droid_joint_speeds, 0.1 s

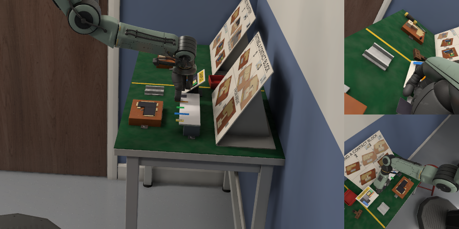R joints 12 29 50 39 -76 -90, 654 8 37, 1 1 -100, 36 93 2, 22, tips 22 28 129, 23 85 130, 8 52 90, -14 48 80. Torso joints 787. Base. Camera 30 -1814 861, 29 86 -42, 96 -29 5

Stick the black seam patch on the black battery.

[0.00, 0.00, 0.00, 0.00, 0.00, 0.00, 0.87, 0.000, 0.015, 0.000, 0.000, -0.015, 0.000, 0.000, 0.000, 0.000, 0.000, 0.000, 0.000, 0.000, 0.000, 0.000, 0.00]
